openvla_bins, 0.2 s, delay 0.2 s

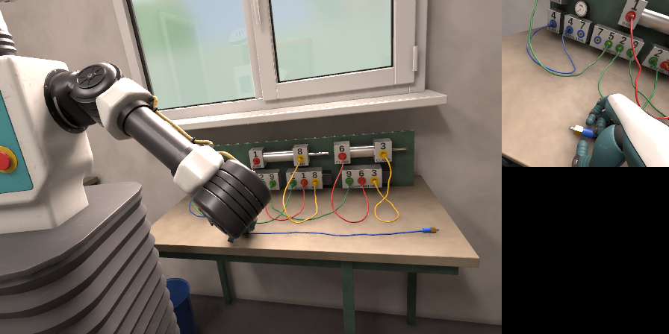R -54 226 941, -21 90 38, 27 -32 91, 15, tips 17 26 106, 17 68 108, 7 44 74, -10 40 66, -21 39 59. Base. Camera 478, -14 -95 -29

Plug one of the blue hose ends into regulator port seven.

128 128 127 128 126 128 21 128 132 128 129 124 128 128 128 128 128 128 128 128 128 128 128 128 128
